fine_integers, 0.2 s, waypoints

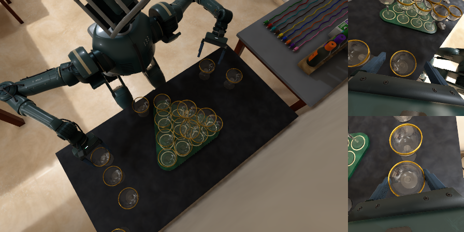R 363 -401 107, 56 10 -82, 17 -99 0, 87. L 277 333 158, 35 -61 -71, -87 -50 0, 104. Base. Camera 665 -207 1044, -26 21 -94, 61 79 1
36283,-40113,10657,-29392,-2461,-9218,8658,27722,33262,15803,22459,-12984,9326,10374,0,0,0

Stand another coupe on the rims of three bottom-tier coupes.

36369,-39924,13550,-29382,-2467,-9249,8203,27715,33273,15804,22456,-12986,9329,10374,-19,2,-1
